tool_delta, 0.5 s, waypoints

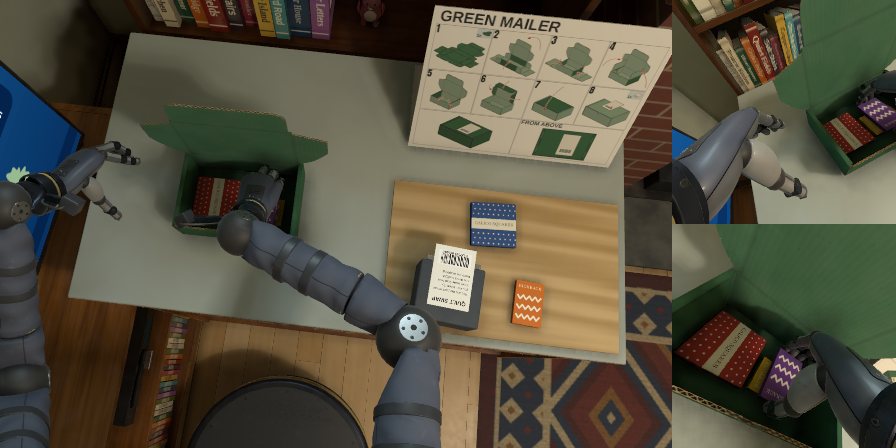R -158 1021 293, 0 100 0, 11 0 99, 84, tips 15 0 124, 21 99 126, 4 99 125, -12 98 122, -27 95 107. L -390 926 299, 34 94 -6, -18 0 -98, 93, tips 15 8 124, 21 -98 126, 4 -102 126, -12 -103 122, -28 -100 105. Base. Camera 1214, 0 97 24, 100 0 0

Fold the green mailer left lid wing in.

R500500500500500500512t500491500i500504500m500504500r500505500l499507497 L500500500500500500499t500500501i500496499m500500500r500500500l500500500 B501500499
